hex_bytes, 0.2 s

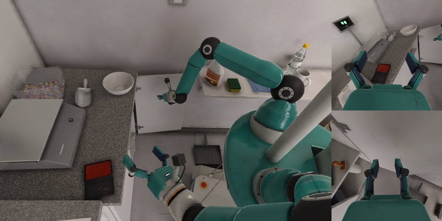R 26 862 866, -37 65 67, 87 0 48, 42. L -46 511 275, -63 7 78, 72 44 54, 96. Camera 1048, 4 76 65, 100 -5 0

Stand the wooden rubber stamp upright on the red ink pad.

8077FB7FD8008008008F87CF81B7FA800800800000
